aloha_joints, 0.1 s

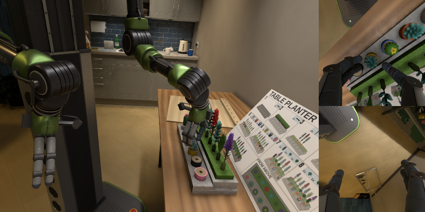R joints -2 -41 117 1 -107 34, 137 -267 119, 7 -35 -93, 89 -40 22, 126, tips 0 -75 146, 12 74 147, -12 74 147. L joints -28 2 81 -37 -91 -77, 437 103 88, -1 -4 -100, 29 96 -4, 45, tips 0 32 145, 12 -30 146, -12 -31 146. Torso joints 828. Base. Camera 542 -451 453, -38 83 -40, 89 44 6
[-0.482, 0.027, 1.411, -0.647, -1.580, -1.338, 0.36, 0.000, 0.032, 0.145, 0.012, -0.030, 0.146, -0.012, -0.031, 0.146, -0.038, -0.719, 2.042, 0.011, -1.867, 0.600, 1.00, 0.000, -0.075, 0.146, 0.012, 0.074, 0.147, -0.012, 0.074, 0.147, 0.828, 0.000, 0.000, 0.000]

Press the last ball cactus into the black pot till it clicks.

[-0.450, -0.065, 1.595, -0.661, -1.624, -1.444, 0.41, 0.000, 0.034, 0.145, 0.012, -0.034, 0.146, -0.012, -0.034, 0.146, -0.040, -0.719, 2.042, 0.012, -1.866, 0.602, 1.00, 0.000, -0.075, 0.146, 0.012, 0.074, 0.147, -0.012, 0.074, 0.147, 0.828, 0.000, 0.000, 0.000]
